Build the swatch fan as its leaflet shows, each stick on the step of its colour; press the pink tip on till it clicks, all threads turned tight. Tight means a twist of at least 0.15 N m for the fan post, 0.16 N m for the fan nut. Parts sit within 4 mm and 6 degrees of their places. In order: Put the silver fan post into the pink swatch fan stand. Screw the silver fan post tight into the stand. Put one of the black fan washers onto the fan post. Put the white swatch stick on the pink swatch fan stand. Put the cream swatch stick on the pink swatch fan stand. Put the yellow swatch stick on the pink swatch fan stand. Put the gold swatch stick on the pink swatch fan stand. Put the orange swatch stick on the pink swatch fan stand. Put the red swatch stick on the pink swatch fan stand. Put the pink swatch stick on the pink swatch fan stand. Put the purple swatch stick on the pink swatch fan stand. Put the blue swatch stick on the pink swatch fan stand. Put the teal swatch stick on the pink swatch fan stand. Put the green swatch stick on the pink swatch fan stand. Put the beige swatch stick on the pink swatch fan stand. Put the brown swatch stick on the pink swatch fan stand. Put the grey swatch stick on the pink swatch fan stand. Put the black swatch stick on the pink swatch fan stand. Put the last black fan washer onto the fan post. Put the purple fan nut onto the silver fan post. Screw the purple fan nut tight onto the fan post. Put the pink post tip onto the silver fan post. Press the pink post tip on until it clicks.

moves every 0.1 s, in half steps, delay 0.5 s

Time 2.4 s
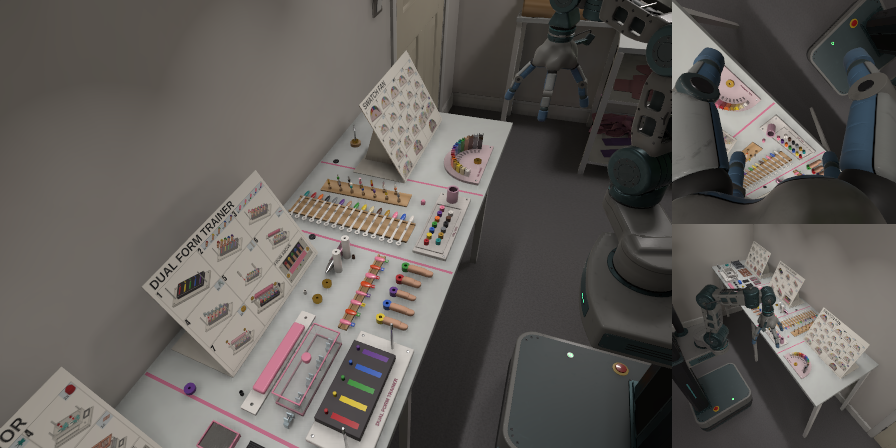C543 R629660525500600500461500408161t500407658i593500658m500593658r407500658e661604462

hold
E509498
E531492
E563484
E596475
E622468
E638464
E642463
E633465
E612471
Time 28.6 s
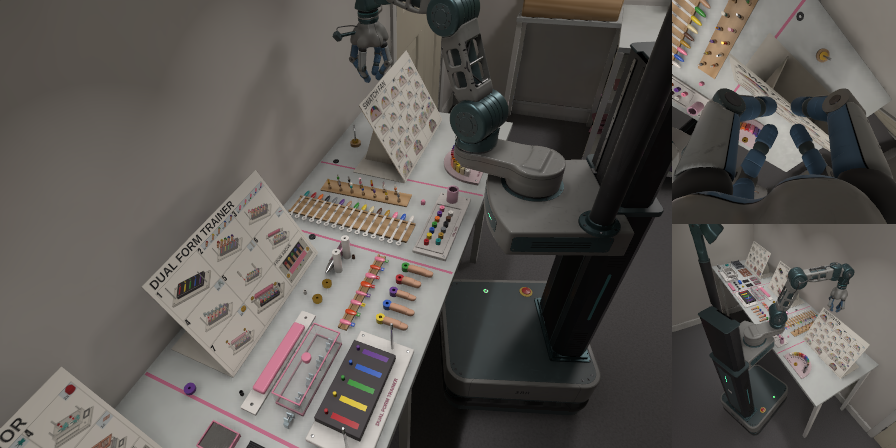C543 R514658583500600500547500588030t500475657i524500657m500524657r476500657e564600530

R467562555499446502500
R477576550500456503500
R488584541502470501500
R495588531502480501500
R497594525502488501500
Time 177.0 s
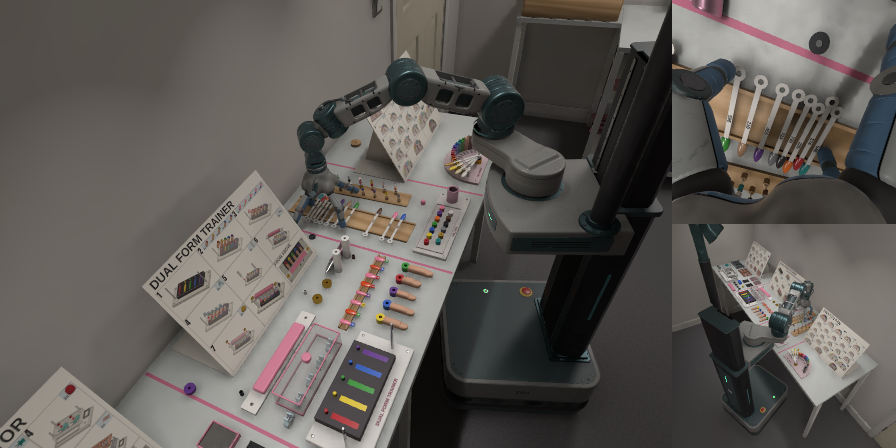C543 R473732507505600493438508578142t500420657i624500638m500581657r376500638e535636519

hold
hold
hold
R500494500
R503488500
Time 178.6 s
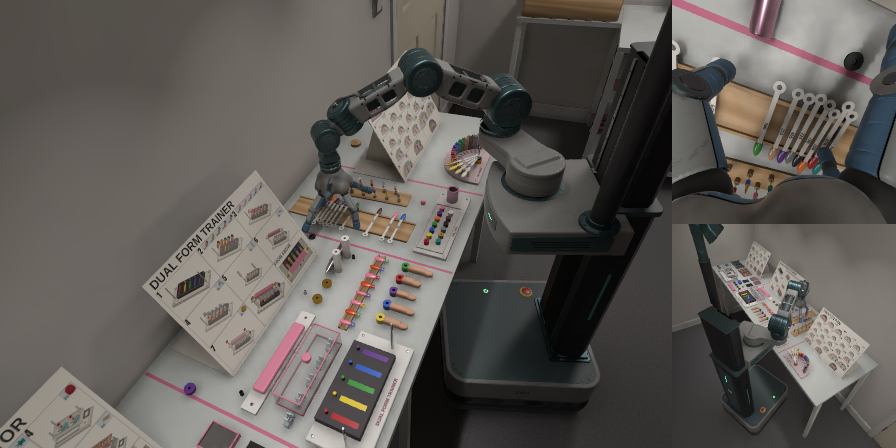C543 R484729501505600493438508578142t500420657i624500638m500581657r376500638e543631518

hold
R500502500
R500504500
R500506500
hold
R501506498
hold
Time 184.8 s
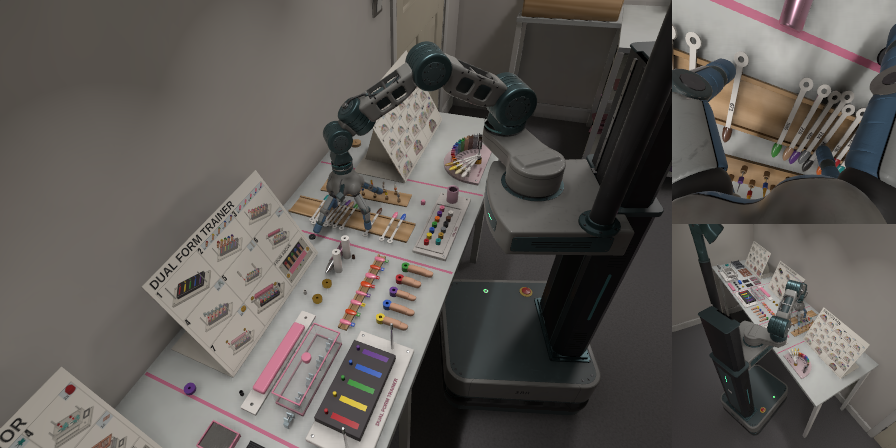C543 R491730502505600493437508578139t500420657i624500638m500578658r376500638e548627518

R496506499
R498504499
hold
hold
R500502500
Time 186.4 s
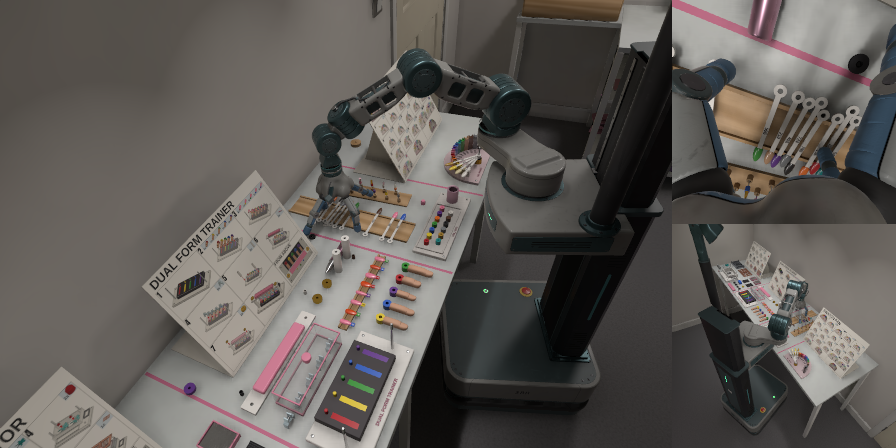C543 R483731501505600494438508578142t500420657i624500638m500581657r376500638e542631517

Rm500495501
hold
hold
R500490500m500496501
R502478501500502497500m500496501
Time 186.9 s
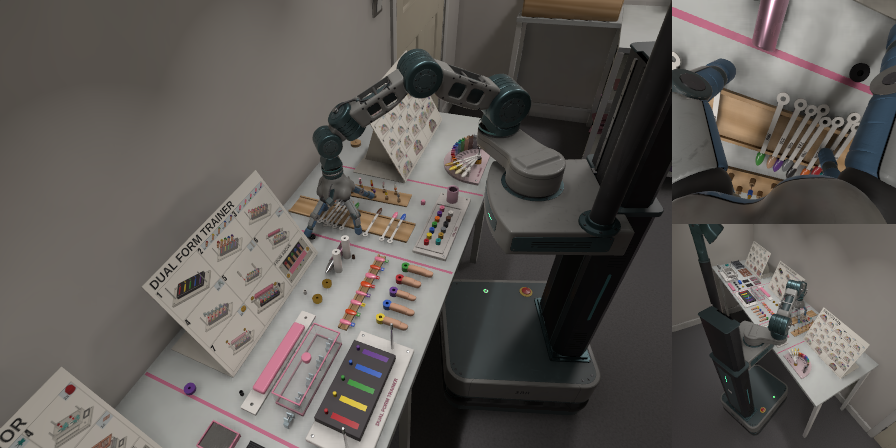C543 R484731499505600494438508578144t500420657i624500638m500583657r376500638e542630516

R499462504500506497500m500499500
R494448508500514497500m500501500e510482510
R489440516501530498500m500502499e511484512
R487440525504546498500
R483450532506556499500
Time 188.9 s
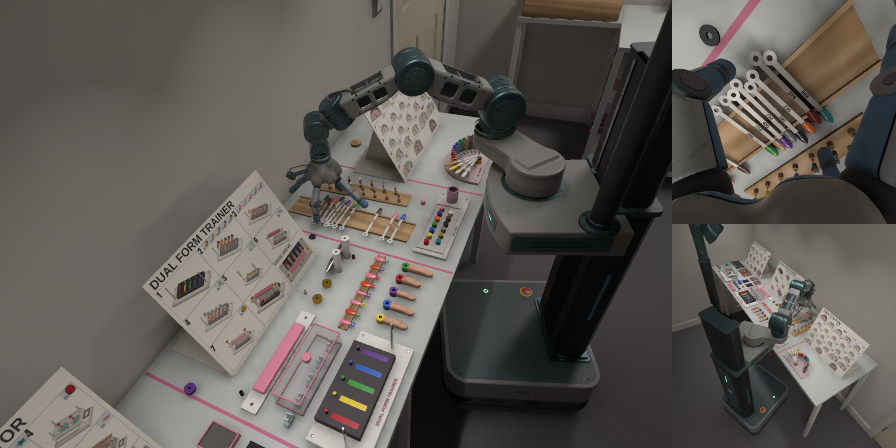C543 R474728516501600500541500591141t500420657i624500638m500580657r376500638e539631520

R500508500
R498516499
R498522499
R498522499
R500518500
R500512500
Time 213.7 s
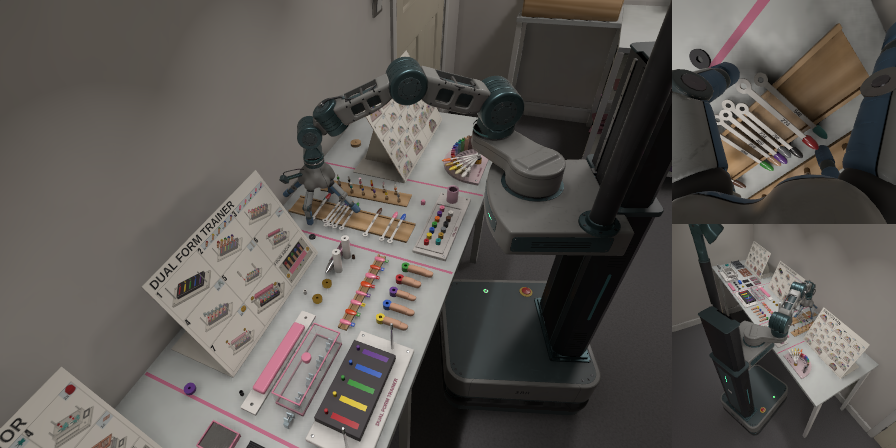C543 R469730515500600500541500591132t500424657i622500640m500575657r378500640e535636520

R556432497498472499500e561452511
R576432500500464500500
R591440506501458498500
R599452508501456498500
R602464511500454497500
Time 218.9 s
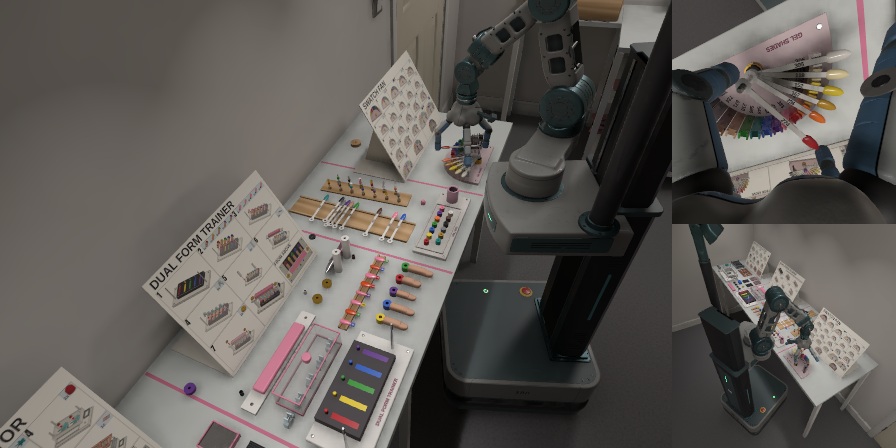C543 R586720563500600500400500506132t500424657i622500640m500575657r378500640e621599536

hold
hold
hold
hold
Rm500499500
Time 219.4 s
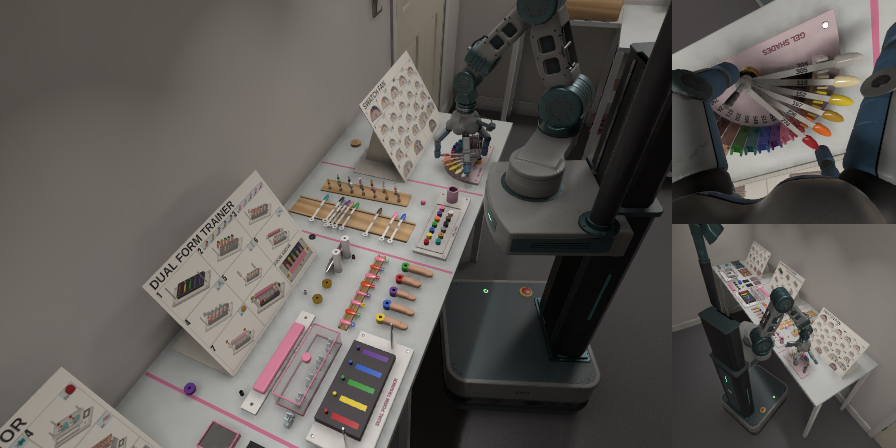C543 R586726563500600500400500506132t500424657i622500640m500575657r378500640e618601538

Rt500499500m500501500
Rt500497500m500503500
Rt500495500m500505500
hold
Rt500498500i501500499r499500499
hold
Rr498500498
Ri501500499
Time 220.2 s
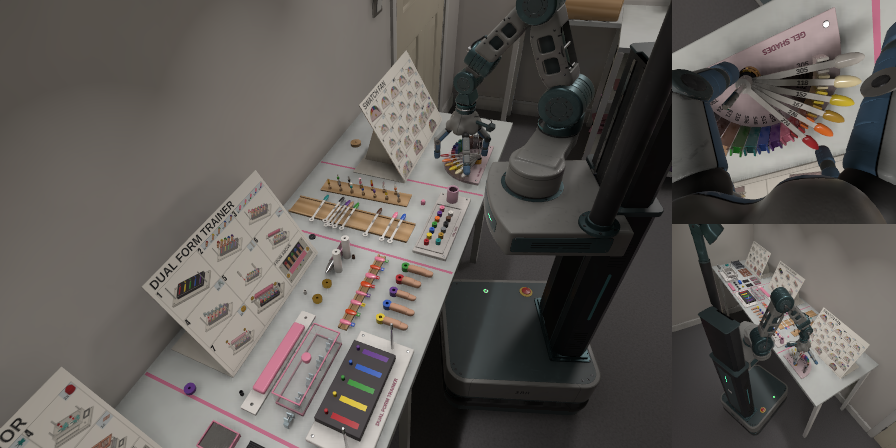C543 R586726563500600500400500506134t500423657i622500640m500576657r378500640e618601538

Ri501500499
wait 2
R500488500
R500474500
R500454500
R498438499
R498438496500502500500
R494446491500506500500
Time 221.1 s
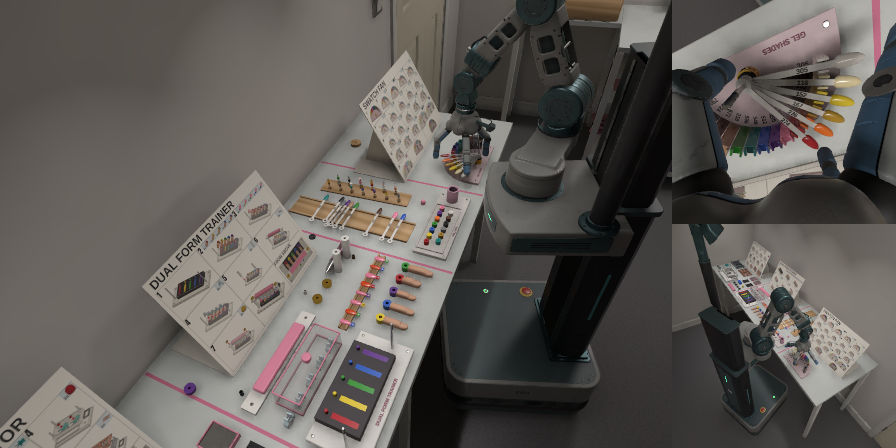C543 R586726563500600500400500506142t500420657i624500639m500580657r376500638e618601538

R481464479500516500500
R465480463498526499500
R449490447498538499500
R438494435500548500500
R432498426500554497500e463504494
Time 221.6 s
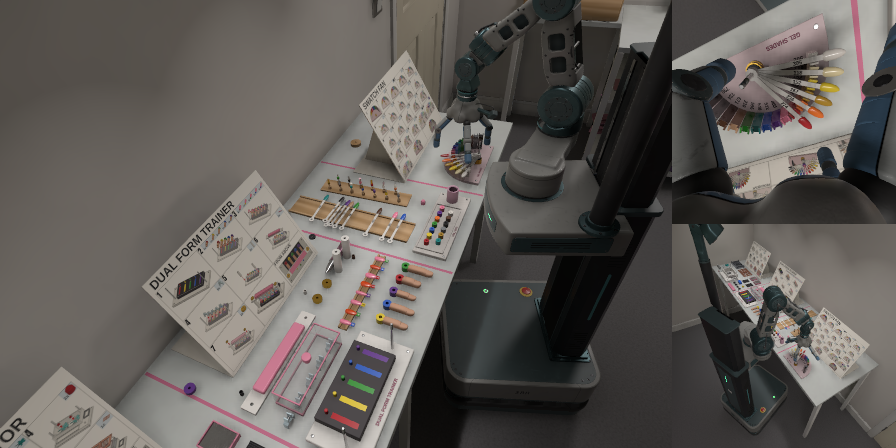C543 R586713562500600500400500506142t500420657i624500638m500580657r376500638e626597532

R429500421498558499500
R427500419498560499500
R426500421498558499500
R426502421497558498500
R429502421498558499500
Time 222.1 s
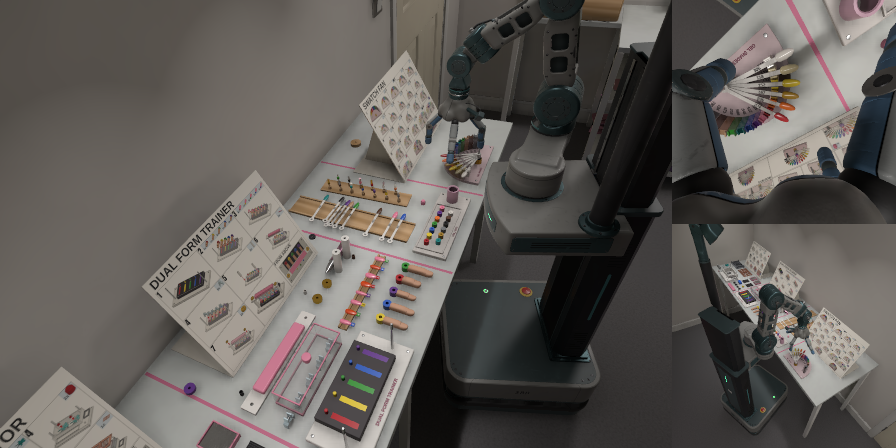C543 R574708549500600500408500539142t500420657i624500638m500580657r376500638e623596528

R427504422500558497500
R427506419500558497500
R427510419500558497500e433526477
R429512423501558498500
R431518427501560498500
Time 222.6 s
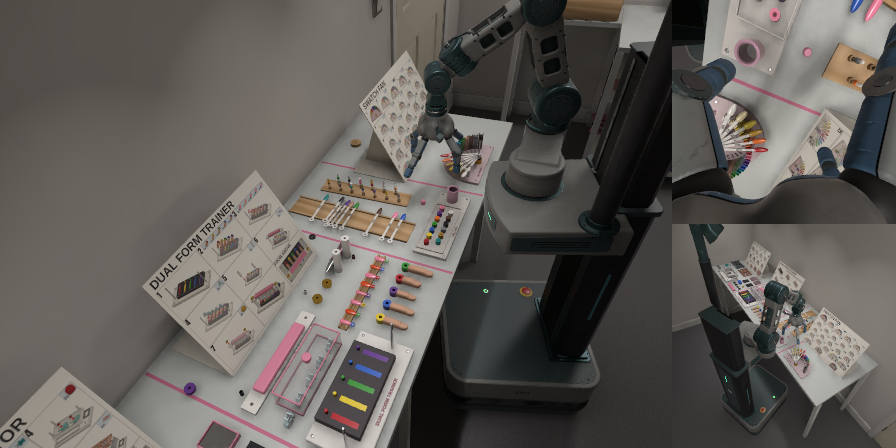C543 R556708530503600499437502578142t500420657i624500638m500580657r376500638e611598527

R431526432500558500500
R440534443502554501500
R449538454503548500500
R459544468502540501500
R468550480500532500500
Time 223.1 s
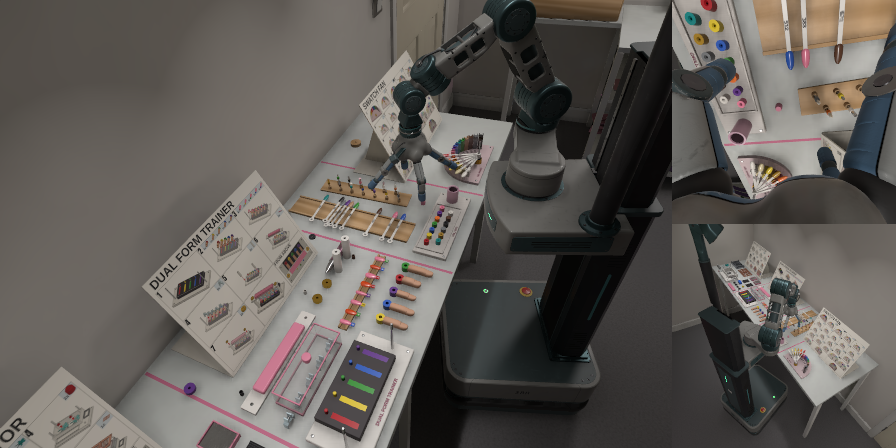C543 R536710506505600498492502600142t500420657i624500638m500580657r376500638e588605520

R481548489499522502500e472534490
R490542493500512503500
R497530498500506503500
R500518500
R499508502
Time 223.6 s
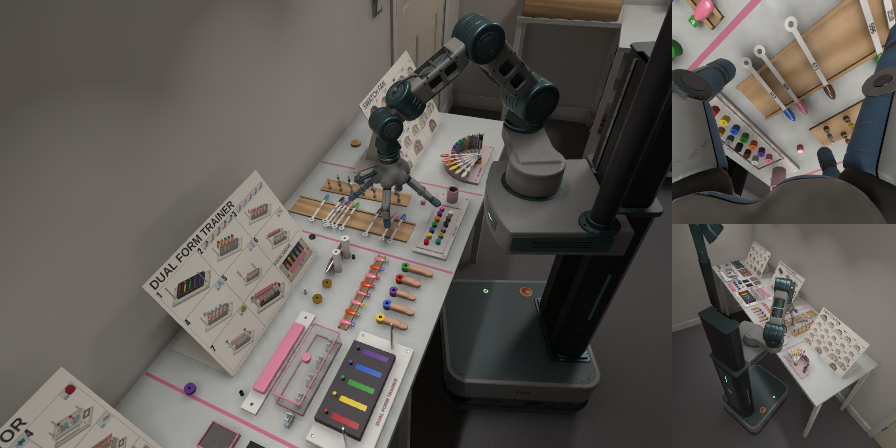C543 R522720493506600498536500593142t500420657i624500638m500580657r376500638e572615514

hold
hold
R502508501
R503516502
R502522504
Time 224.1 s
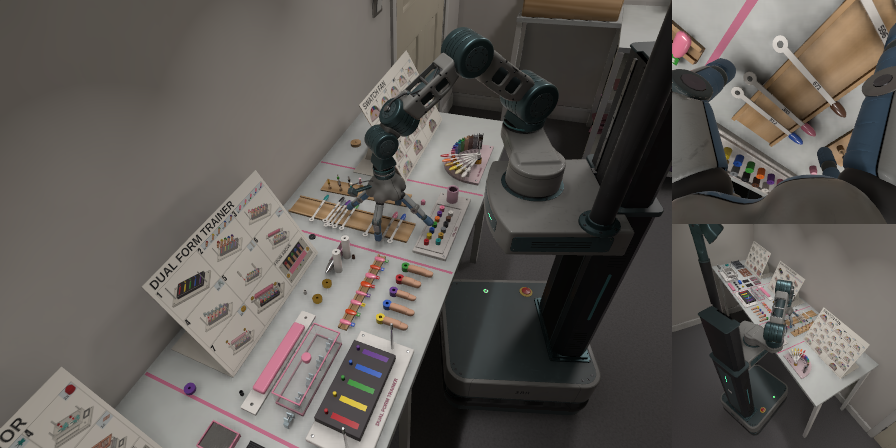C543 R519729492505600498544500590142t500420657i624500638m500580657r376500638e570619513

R500524503
R500520500
R500512500
R500504500
hold
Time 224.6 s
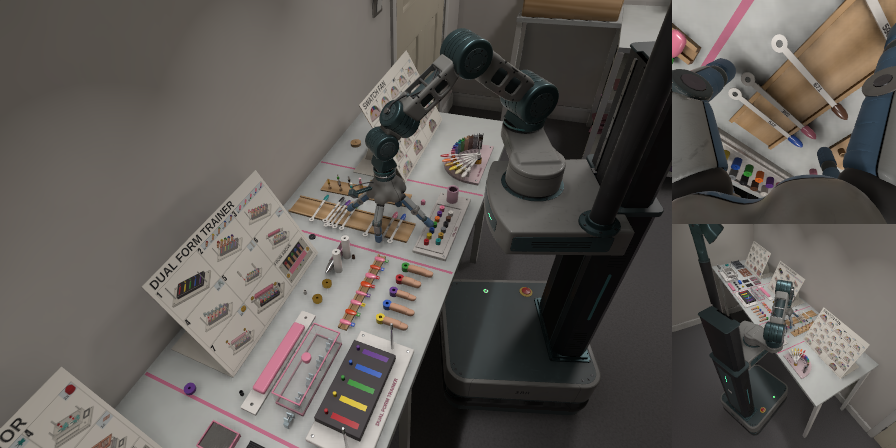C543 R520731492505600498544500590142t500420657i624500638m500580657r376500638e569620512

hold
Rt500505500m500494500
hold
Rt500505500m500494500
Rt500502500
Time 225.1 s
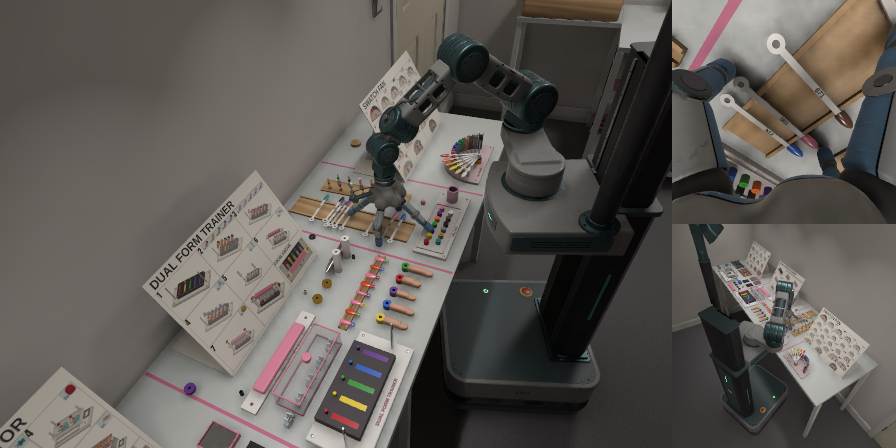C543 R520735493505600498544500590142t500420657i624500638m500580657r376500638e568621512

Ri499500501r501500501
Rm500498501
R500494500r502500502
R500484500i499500501
R503464500500496500500
R507442500500490500500
R518428505498478499500
R533426519498466499500
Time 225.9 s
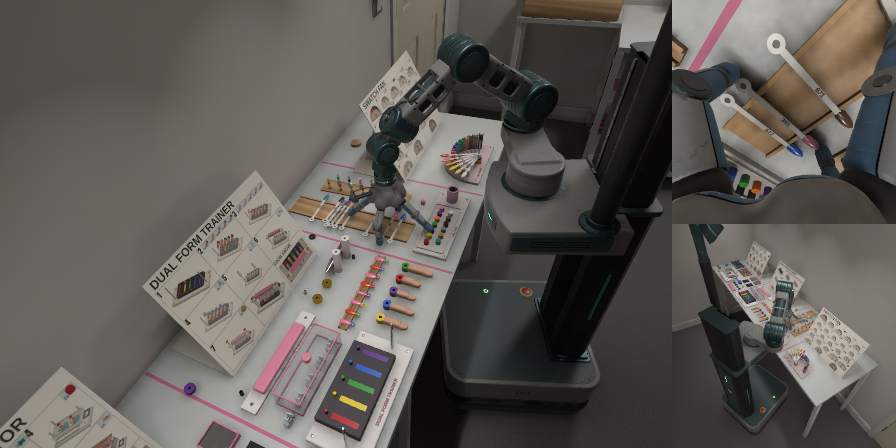C543 R520734493505600498544500590132t500424657i623500639m500575657r377500639e568621512

R548434539497456500500
R562446558499450502500
R569460573499448502500e583466529
R570472578499450502500
R570480581499452502500
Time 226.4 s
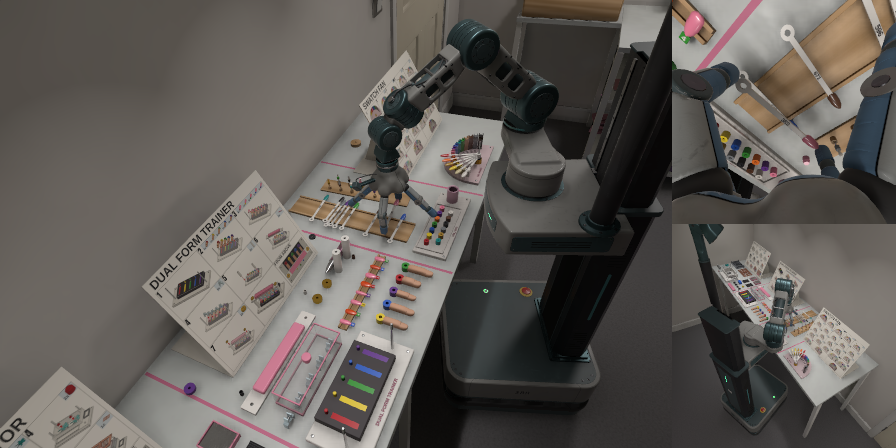C543 R523721494505600497533501594132t500424657i622500640m500575658r378500640e573615514

R571486584502450501500
R571490584502450501500
R573492583502450501500
R573494583500448503500
R572496582502448501500
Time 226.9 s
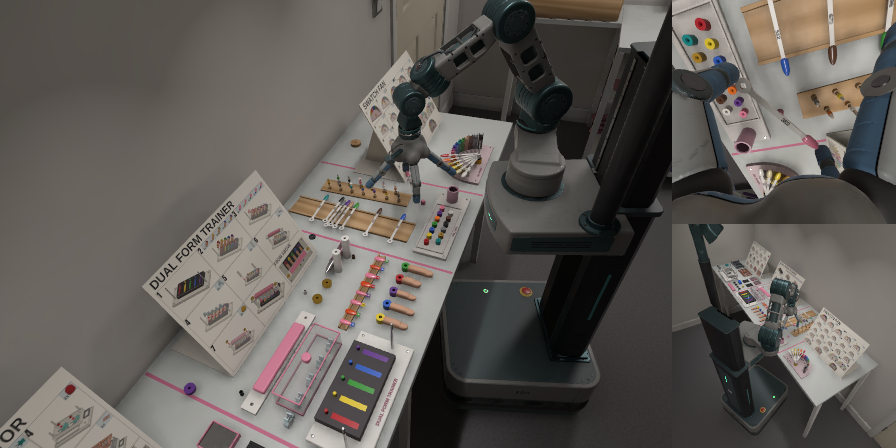C543 R541709513503600497483503599132t500424657i622500640m500575658r378500640e598602523

R572498582502448501500
R572500582502450501500
R571498579502452501500
R565498575503454500500
R556498566503458500500
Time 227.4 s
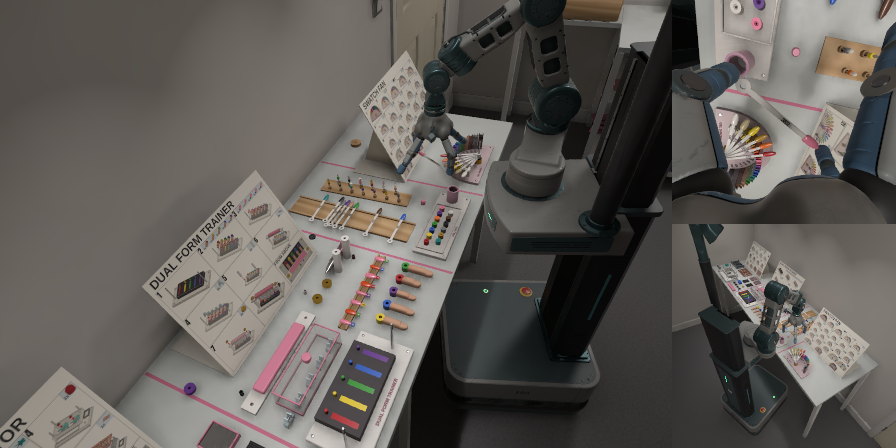C543 R561707536501600499439501580132t500424657i622500640m500575658r378500640e616597527

R549500556501466498500
R541500546501472498500
R531498536501478498500
R522498528501484498500
R515500518500490500500
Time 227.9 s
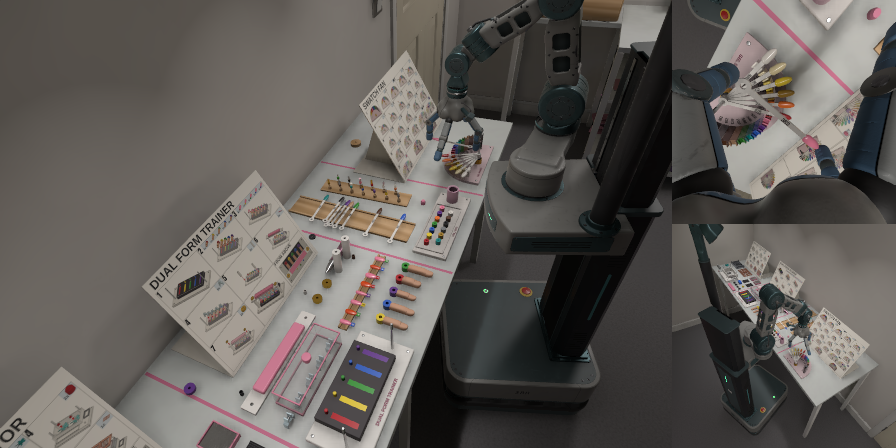C543 R578706556499600500411500546132t500424657i622500640m500575658r378500640e627596529

R506500509500494500500
hold
R500500500
hold
hold
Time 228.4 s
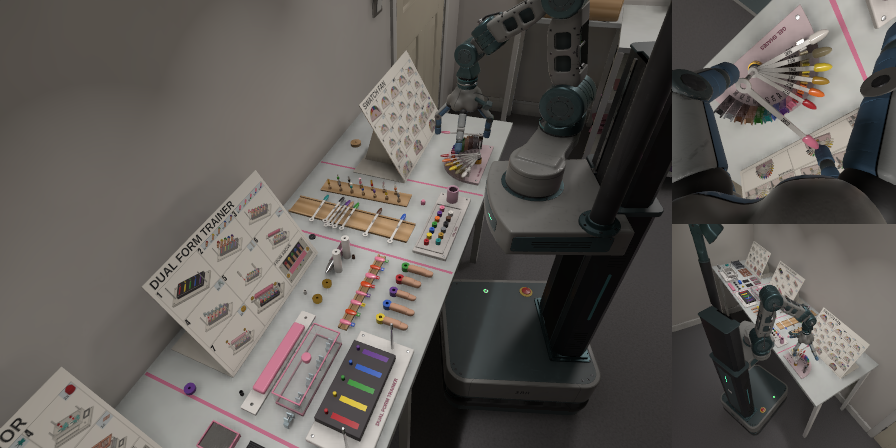C543 R586706565500600500404500529132t500424657i622500640m500575658r378500640e629596530

hold
R500506500
R500514500502498501500
R500522500502496501500
R500524500500496500500
R500524500
R500522500e490510510
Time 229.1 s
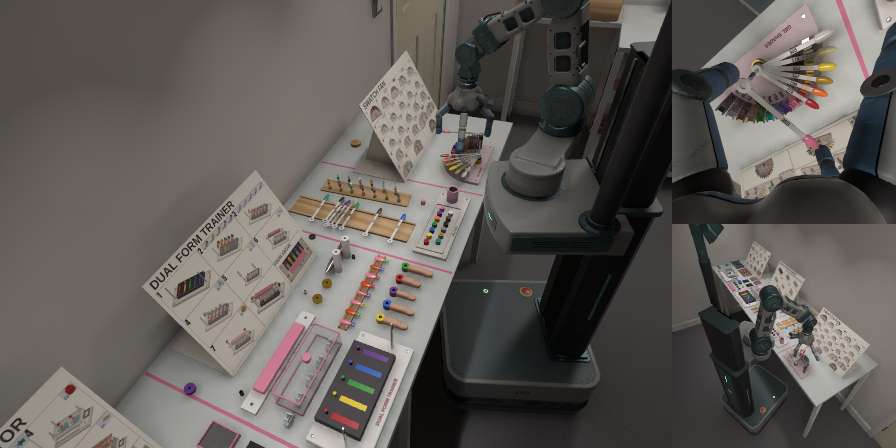C543 R586707566500600500404500528132t500424657i622500640m500575658r378500640e629596530

R500518500e493508507
R500512500e494504505
R500508500e495502504
R500506500e498504503
Re499502502
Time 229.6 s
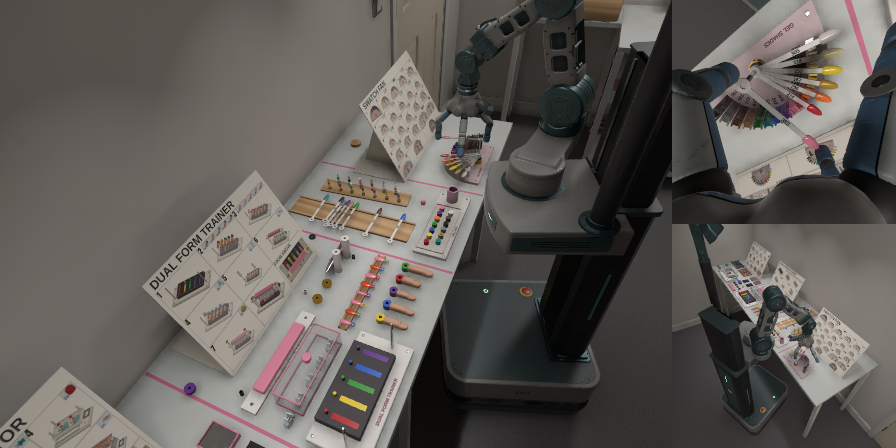C543 R586713566500600500403500525132t500424657i622500640m500575658r378500640e626597533

hold
hold
hold
R500508500
R500518500
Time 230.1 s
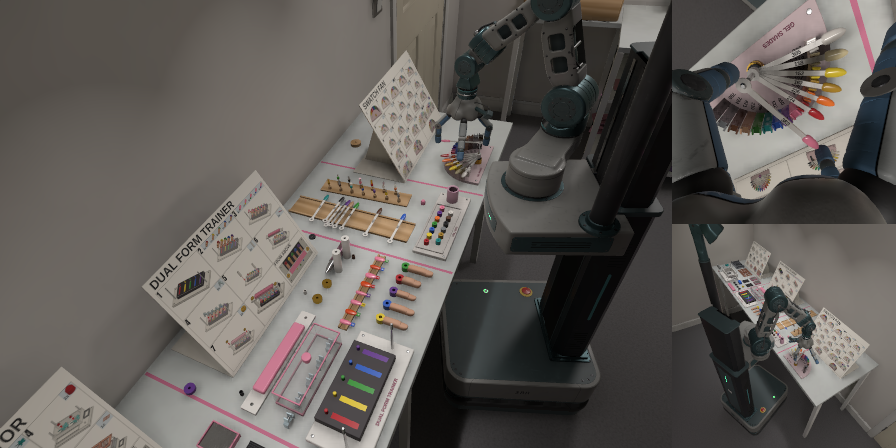C543 R586715566500600500403500525132t500424657i622500640m500575658r378500640e625598534

R500530500
R501536498
R501532498
R500526500
R500518500
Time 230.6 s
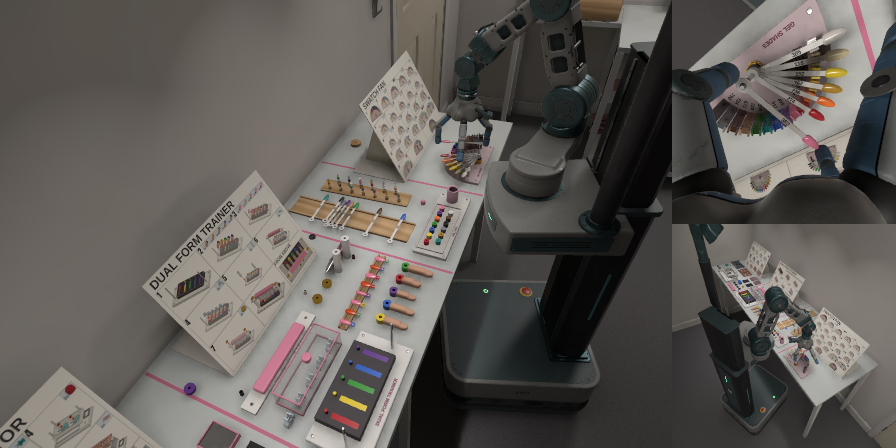C543 R586717566500600500403500525132t500424657i622500640m500575658r378500640e624599535

R500510500
R500504500
hold
hold
Rm500499500
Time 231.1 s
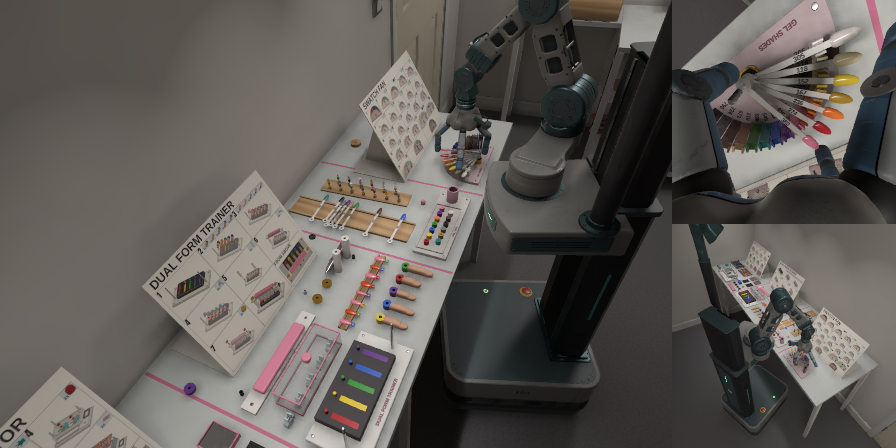C543 R587724566500600500403500525132t500424657i622500640m500575658r378500640e620601538

hold
Rt500499500m500501500
Rt500496500m500503500
Rm500504500
Rt500496500
Rt500498500i501500499r499500499
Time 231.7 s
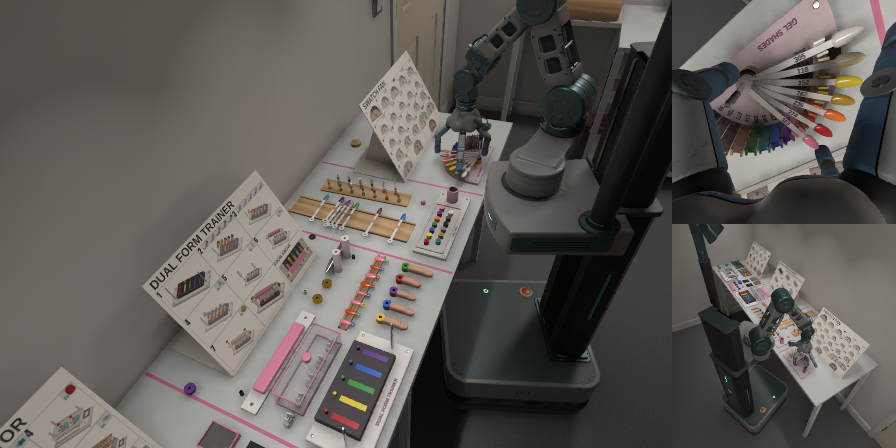C543 R586725566500600500403500525132t500424657i622500640m500575658r378500640e619601539

hold
Ri502500498m500501500r498500498
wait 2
R500488500t500501500
R500474500
R500452500
R498436499
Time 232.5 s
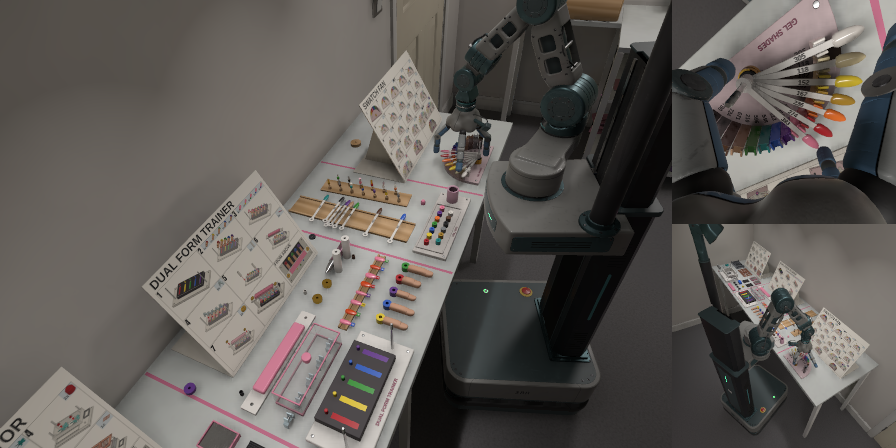C543 R586725566500600500403500525141t500419657i623500639m500579658r377500639e619601539

R495438494500504500500
R486448488500508500500
R468464473498518499500
R451476456498528499500
R434484441498538499500
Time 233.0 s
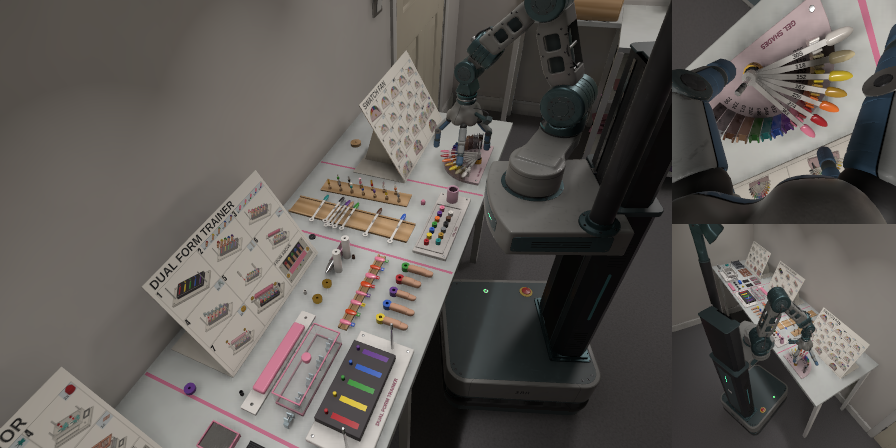C543 R586718566500600500403500525141t500420657i624500638m500580658r376500638e622599536

R423486432500544500500
R417488430500548500500e463506494
R416488429500548500500
R416490429499548502500
R411492432499548502500
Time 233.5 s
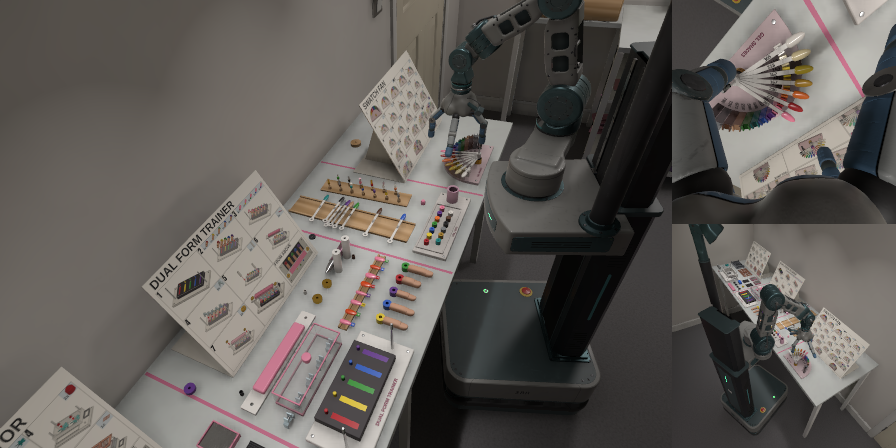C543 R578707559500600500409500541141t500420657i624500638m500580658r376500638e627596530

R408494436499550502500
R410496437499548502500
R406500442499548502500
R403504447499548502500
R401508450499546502500e416532487
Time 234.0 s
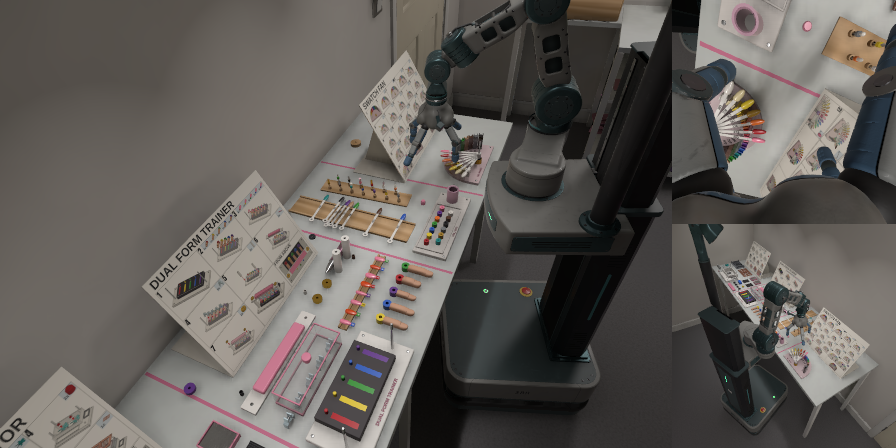C543 R554703538500600501439500579141t500420657i624500638m500580658r376500638e613597528

R400512454499546502500
R400516462499546502500
R396522466499546502500
R397530472502546501500
R400536476502544501500
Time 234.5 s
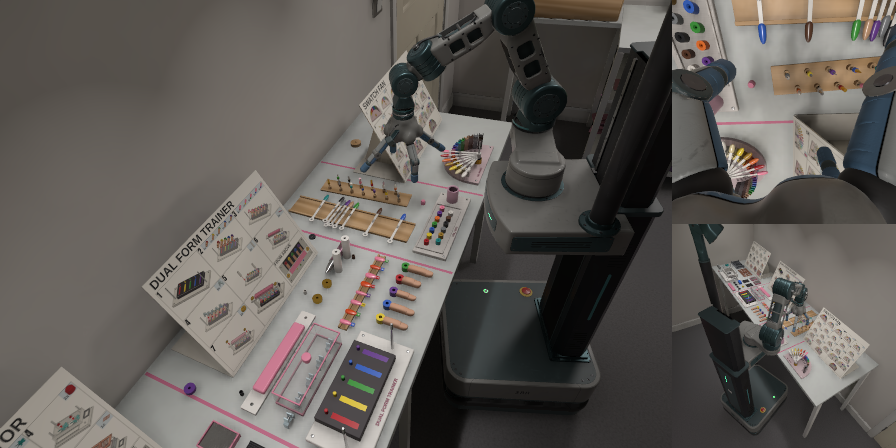C543 R531703523501600500475500597141t500420657i624500638m500580658r376500638e595601527

R405542482500542503500
R415548489500538503500e426554490
R432552496500532503500e437554492
R447554499500524503500
R463550501500516503500
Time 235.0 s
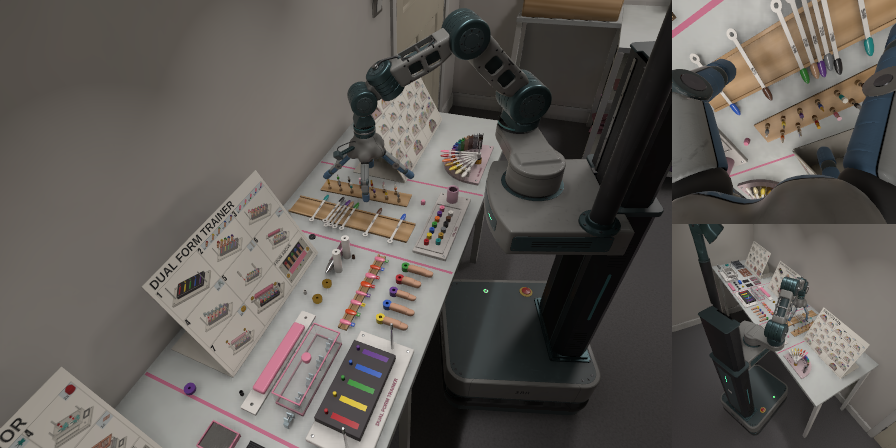C543 R504709513501600500518499598141t500420657i624500638m500580658r376500638e570612523

R479544502499510502500
R492532501
R496522502500502503500
hold
hold
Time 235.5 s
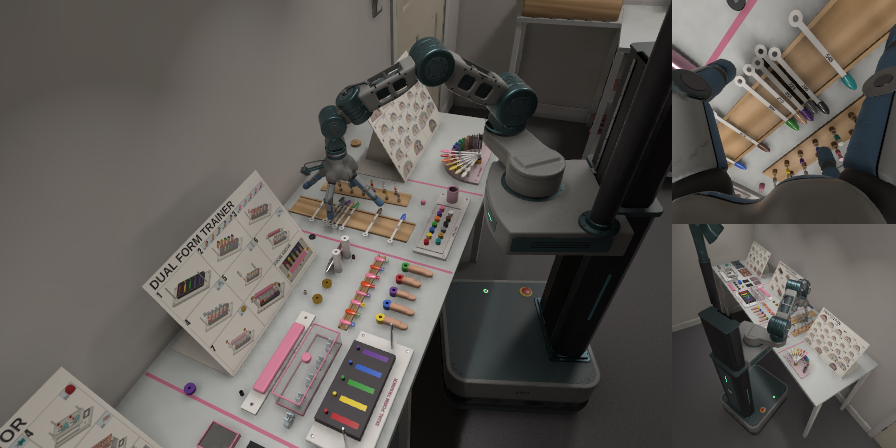C543 R485723510501600500546499589141t500420657i624500638m500580658r376500638e550625520

R502500501
hold
hold
hold
R500506500
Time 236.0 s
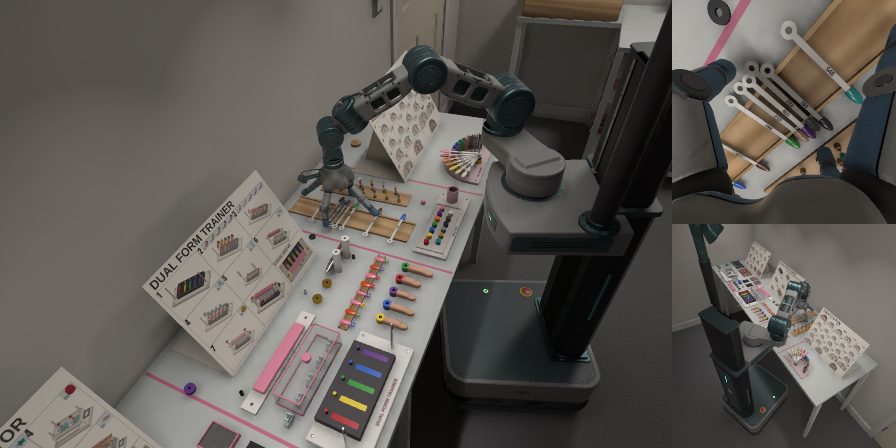C543 R483729511500600500549500587141t500420657i624500638m500580658r376500638e546630519

R498514499
R500522497
R500524497
R500520500
R500512500
R500506500
hold
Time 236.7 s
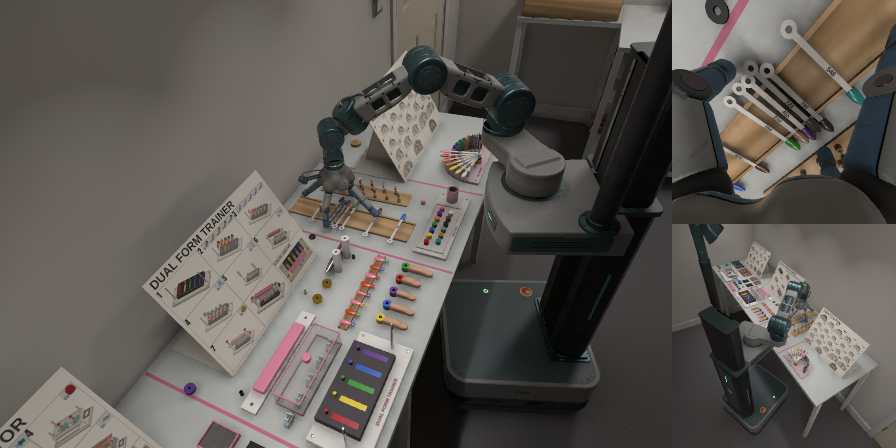C543 R483731511500600500549500587141t500420657i624500638m500580658r376500638e545631519

hold
Rt500505500m500496500
hold
R500498500t500505500m500496500
Rt500501500m500499500
